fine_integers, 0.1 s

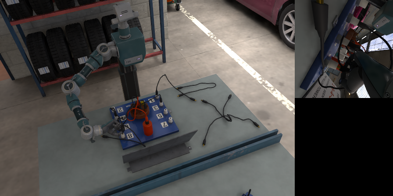R 563 -216 69, 60 76 -25, -78 62 2, 3, tips 17 34 106, 18 60 107, 7 45 63, -10 43 56, -22 42 51. Base. Camera 1608 -323 1283, -71 19 -68, 34 94 -9
56270,-21579,6893,-7990,16878,6436,303,1719,3448,10550,1814,6005,10713,661,4496,6250,-1038,4313,5608,-2213,4213,5113,0,0,0

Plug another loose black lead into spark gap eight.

56217,-21628,6529,-8014,16899,6411,0,1920,5101,9650,2123,4459,9814,676,4423,6328,-1070,4260,5555,-2175,4214,5119,-10,-6,-1
